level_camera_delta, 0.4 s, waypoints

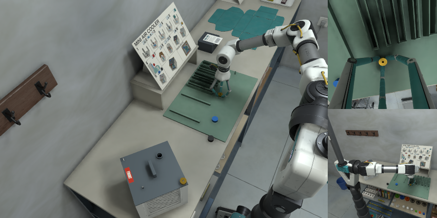R 247 1197 1061, -1 100 0, 97 1 25, 20, tips 0 -14 199, 15 9 199, -15 9 199. Base. Camera 1217, -5 78 63, 100 7 0

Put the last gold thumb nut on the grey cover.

R499491500500500500485t500513496i484490494m517490493
